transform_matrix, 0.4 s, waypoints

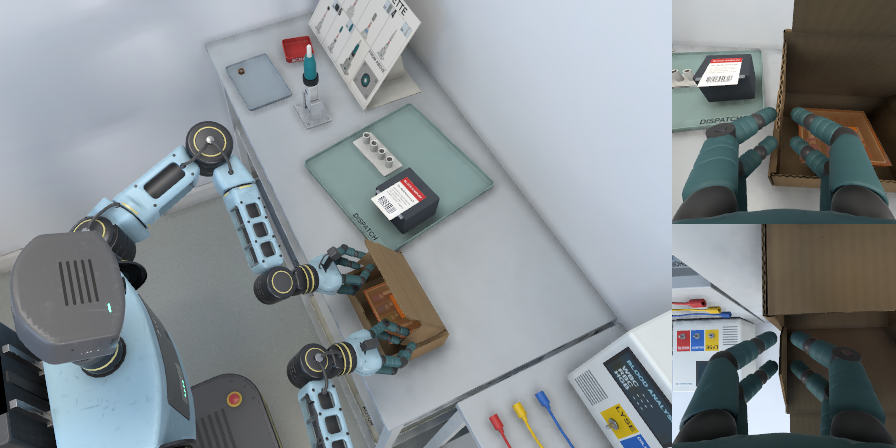R 538 -102 117, 90 -3 -44, 5 100 2, 13, tips 19 -15 131, 19 15 131, -19 15 131, -19 -15 131. L 538 89 115, 90 3 -44, 5 -100 2, 13, tips 19 15 131, 19 -15 131, -19 -15 131, -19 15 131. Base. Camera 274 -364 1174, 21 47 -86, 91 -41 0
right matrix: -0.439 0.046 0.897 0.538 0.036 0.999 -0.033 -0.102 -0.898 0.018 -0.440 0.117; gripper: 0.013; thumb: 0.019 -0.015 0.131; index: 0.019 0.015 0.131; middle: -0.019 0.015 0.131; ring: -0.019 -0.015 0.131
left matrix: 0.438 0.045 0.898 0.538 0.035 -0.999 0.033 0.089 0.898 0.016 -0.439 0.115; gripper: 0.013; thumb: 0.019 0.015 0.131; index: 0.019 -0.015 0.131; middle: -0.019 -0.015 0.131; ring: -0.019 0.015 0.131
base: 0.000 0.000 0.000

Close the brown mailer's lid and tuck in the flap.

right matrix: -0.443 0.076 0.893 0.510 0.095 0.995 -0.038 -0.100 -0.891 0.068 -0.448 0.132; thumb: 0.019 -0.014 0.131; index: 0.019 0.014 0.131
left matrix: 0.494 0.008 0.869 0.509 0.056 -0.998 -0.023 0.101 0.868 0.060 -0.493 0.130; gripper: 0.014
